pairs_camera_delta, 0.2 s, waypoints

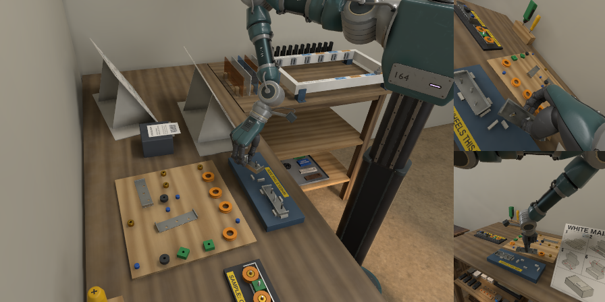R 60 29 1048, -3 80 60, -76 37 -53, 14, tips 15 32 124, 24 61 125, 7 61 126, -10 42 56, -22 42 51. Base. Camera 754, 4 -80 -60

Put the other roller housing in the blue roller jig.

position x=+24 y=-2 z=+49 rotation rx=-0.4 ry=+14.9 rz=+11.5 grip=-14 thumb thumb_x=+2 thumb_y=+20 thumb_z=-7 index index_x=-2 index_y=-8 index_z=-3 middle middle_x=-1 middle_y=-10 middle_z=-4 ring ring_x=+0 ring_y=+0 ring_z=+0 little little_x=+1 little_y=-1 little_z=+0 | base forward=+0 left=+0 turn_left=+0.0
